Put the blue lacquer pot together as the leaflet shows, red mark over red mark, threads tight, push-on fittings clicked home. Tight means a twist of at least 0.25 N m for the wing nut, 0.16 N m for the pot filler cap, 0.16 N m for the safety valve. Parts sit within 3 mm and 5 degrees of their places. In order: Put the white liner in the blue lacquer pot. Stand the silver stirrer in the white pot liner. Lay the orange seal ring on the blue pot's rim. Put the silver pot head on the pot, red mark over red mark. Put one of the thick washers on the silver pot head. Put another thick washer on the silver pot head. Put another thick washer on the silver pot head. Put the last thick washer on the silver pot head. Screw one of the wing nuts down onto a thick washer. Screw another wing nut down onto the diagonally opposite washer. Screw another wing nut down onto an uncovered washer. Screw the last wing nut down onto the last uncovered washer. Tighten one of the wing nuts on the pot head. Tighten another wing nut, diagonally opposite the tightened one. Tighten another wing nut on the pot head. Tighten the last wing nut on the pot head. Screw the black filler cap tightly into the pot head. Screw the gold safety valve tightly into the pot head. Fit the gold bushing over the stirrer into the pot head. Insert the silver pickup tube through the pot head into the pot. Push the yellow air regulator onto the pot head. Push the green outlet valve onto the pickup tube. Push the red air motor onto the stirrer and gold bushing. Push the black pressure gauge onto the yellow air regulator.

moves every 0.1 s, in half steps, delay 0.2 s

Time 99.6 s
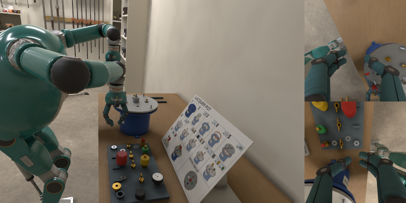C521 R468610440499600500404499473016t500483644i512516646m488516646e450537369 L449575533500600500599500485039t500529646i512472647m488473647e415515603

R498534495t500494502 L479500598502484499500t500489497i500508498m500509498
R499510498i500505502 L479498598502484499500t500505502i500497501m500496501
L479500600500484500500
L479500600500484500500i500496502
L480500597500484500500
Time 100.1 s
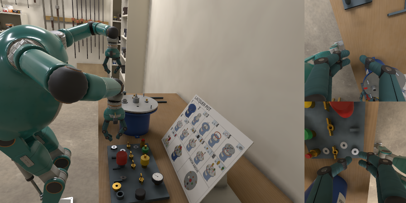C521 R467621438500600500404500473017t500482645i512517646m488516646e450540369 L443574560499600500600501500025t500521644i512478645m488479645e390514616

L480502597500484500500
L480504597502484499500t500501500
L479504600502484499500
L479508600500484500500
L480510595500486500500
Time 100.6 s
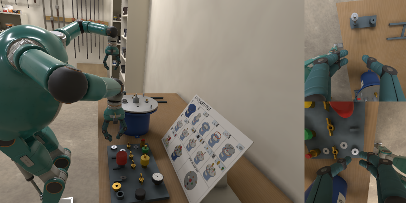C521 R467621438500600500404500473017t500482645i512517647m488516647e450540369 L437575587500600500599500515034t500526645i512475647m488475646e368513620

L484514576502490499500
L489518553
L494514529
hold
hold
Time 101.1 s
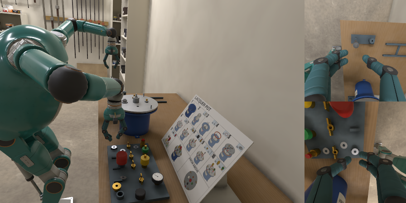C521 R467621438500600500404500473017t500482645i512517647m488516647e450540369 L433578608500600500597500524034t500526645i512475647m488475646e359513620

hold
hold
hold
L502500499
hold
hold
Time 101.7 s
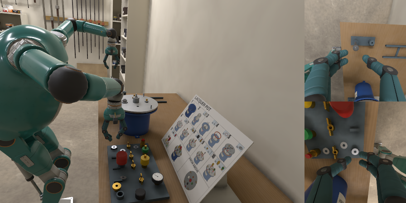C521 R467621438500600500404500473017t500482645i512517647m488516647e450540369 L433579608500600500597500524034t500526645i512475647m488475646e359513620

hold
R500516500
R498532501
R498540501
R500540500499500498500
R502532499
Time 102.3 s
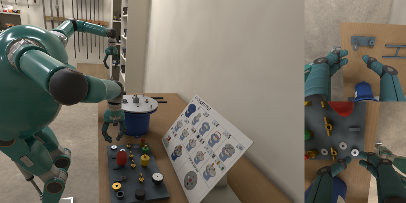C521 R467625438500600500404500473017t500482645i512517647m488516647e450544369 L433579608500600500597500524034t500526645i512475647m488475646e360513620

R500524500
hold
hold
hold
R500500500t500504501i500495500m500495500
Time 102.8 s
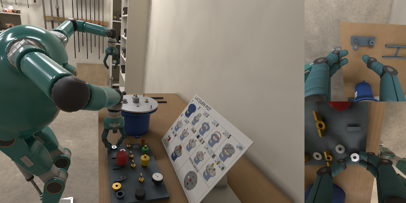C521 R467632438500600500404500473017t500482645i512517647m488516647e450547370 L433579608500600500597500524034t500526645i512475647m488475646e360513620

hold
Rt500504500i500495500m500495500
Rt500506500i500494500m500495500
Rt500506500i500495500m500495500
Ri500494500m500495500
Rt500503500i500497500m500494500
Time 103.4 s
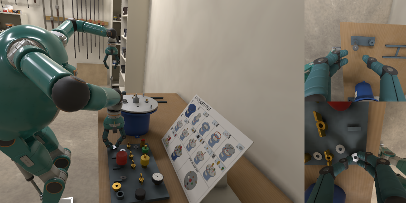C521 R467632438500600500404500473006t500488646i512511647m488511647e450547370 L433579608500600500597500524034t500526645i512475647m488475646e360513620

Rt500503498i500497498m500497498
Rt500507497i500494497m500495497
Rt500510495i500492496m500493496
hold
hold
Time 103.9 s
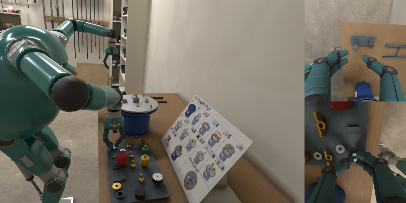C521 R467631438500600500404500473003t500489646i512510647m488510647e450547370 L433579608500600500597500524034t500526645i512475647m488475646e360513620

R500484500
R501464502
R500438515
R499420531
R502414543e524468524 L500500500
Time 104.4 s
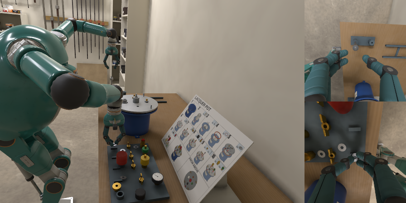C521 R467624439501600500404501473003t500489646i512510647m488510647e451543370 L433579608500600500597500524034t500526645i512475647m488475646e360513620

R503418554
R501422561
R501426565
R501426570501500502500
R502430572
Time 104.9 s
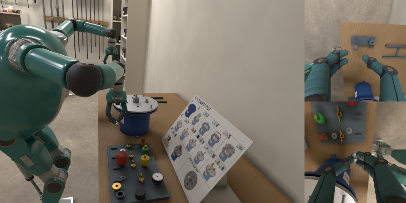C521 R468602454501600500404501473003t500489646i512510647m488510647e459537380 L433579608500600500597500524034t500526645i512475647m488475646e360513620

R501434574
R501440574
R501462565e528482566
R501484550
R502496528
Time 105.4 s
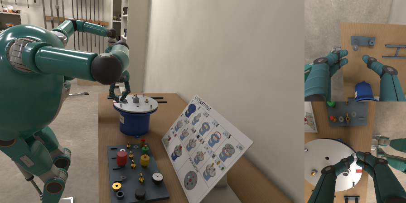C521 R468586474500600500404500473003t500489646i512510647m488510647e470533399 L433579608500600500597500524034t500526645i512475647m488475646e360512620

R502498508
hold
hold
R500508496
R503514492 L500500500
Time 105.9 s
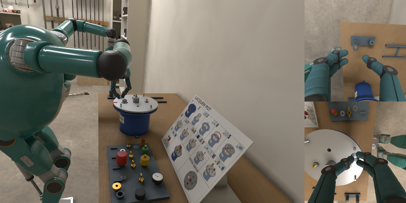C521 R468585477500600500404500473003t500489646i512510647m488510647e471533403 L433578608500600500597500524034t500526645i512475647m488475646e360512620

R505520487
R504524485
R502522490
R501514497
R502512499
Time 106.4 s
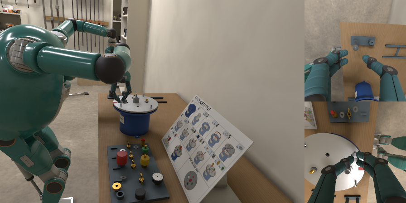C521 R469590474500600500404500473003t500489646i512510647m488510647e470535400 L433578608500600500597500524034t500526645i512475647m488475646e360512620

R502510499
R500506500
hold
hold
R500508500
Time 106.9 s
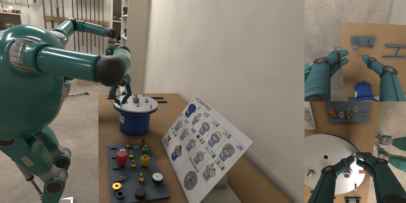C521 R469592474500600500404500473003t500489646i512510647m488510647e470536399 L433578608500600500597500524034t500526645i512475647m488475646e360512620

R500516500
R500520500
R497520499
R497512499t500506497i500496498m500496498
Rt500499499i500502499m500503499
Rt500494500i500507500m500507500
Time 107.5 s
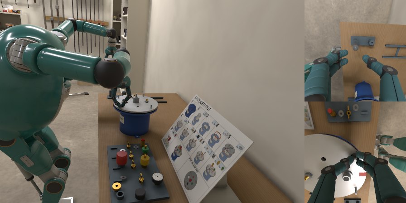C521 R469596474500600500404500473003t500489646i512510647m488509647e470539399 L433579608500600500597500524034t500526645i512475647m488475646e360512620

R500502500t500493500i500508500m500508500
R500502500t500493500i500506500
Rt500494500
Rt500496500m500501500
Rt500499500
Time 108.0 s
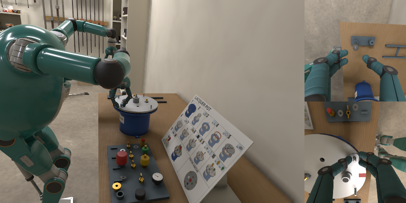C521 R469596474500600500404500473017t500482645i512516646m488516646e470539399 L433578608500600500597500524034t500526645i512475647m488475646e360513620

Rt500501500
Rt500502500
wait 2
R503488488500496500500m500501501
R507476473500488500500
R511478456500470500500
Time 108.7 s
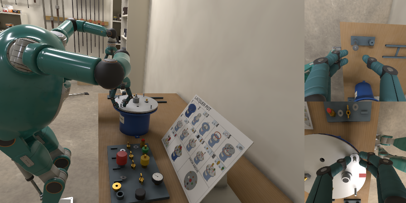C521 R469595473500600500404500472018t500481645i512517646m488517647e469538398 L433579608500600500597500524034t500526645i512475647m488475646e360513620

R513488441500452500500
R514502430500432500500
R517512422498418501500m500499499
R518526419497410499500
R519540421499408498500
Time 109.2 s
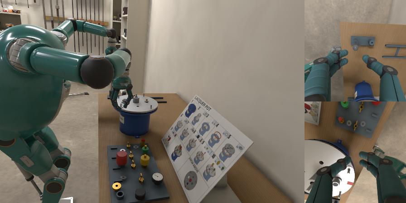C521 R473594457500600500430500429018t500482645i512517646m488517647e461535383 L433578608500600500597500524034t500526645i512475647m488475646e360512620

R517556426500414500500e456496447
R515570436498426501500
R512582450498446501500
R508588465499466498500
R503578479499482498500
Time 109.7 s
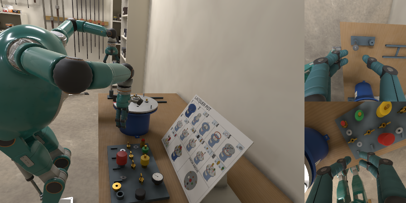C521 R477610438499600500494500400018t500482645i512517646m488517646e451536370 L433578608500600500597500524034t500526645i512475647m488475646e360513620

R502558490
R501532497
hold
hold
hold
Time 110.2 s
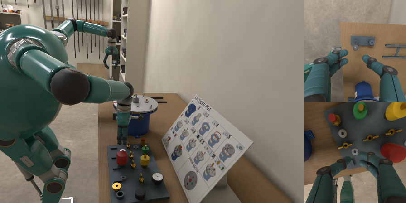C521 R478623435500600500501500400018t500482645i512517646m488517646e450542370 L433578608500600500597500524034t500526645i512475647m488475646e360513620

R500516500
R500534500
R500542500
R500540500502500499500
R500532500
R500522500
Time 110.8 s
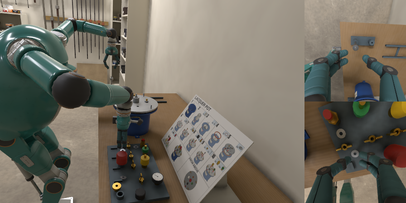C521 R478630436500600500501500400018t500482645i512517646m488517646e451546371 L433578608500600500597500524034t500526645i512475647m488475646e360513620

R500512500
hold
hold
Rt500504500i500496500m500496500
hold
Rt500504500i500496500
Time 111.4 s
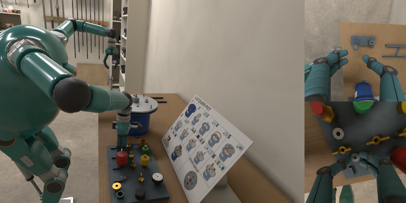C521 R478634435500600500501500400018t500482645i512517646m488516646e451548371 L433578608500600500597500524034t500526645i512475647m488475646e360513620

Rt500504500i500495500m500496500
Rt500504500m500496500
Rt500504500i500495500m500496500
Rt500504500i500495500m500496500
Rt500504500i500501500m500501500
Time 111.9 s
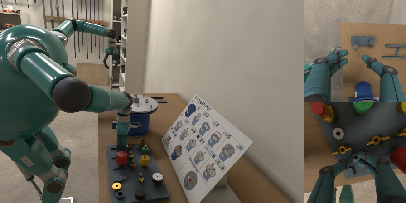C521 R478634435500600500501500400007t500487645i512511647m488511646e451548371 L433578608500600500597500524034t500526645i512475647m488475646e360513620

Rt500499500i500499500m500500501
Rt500502499i500497499m500497499
Rt500505498i500493498m500494498
Rt500508497i500492497m500493497
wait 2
R500484500
R499464503
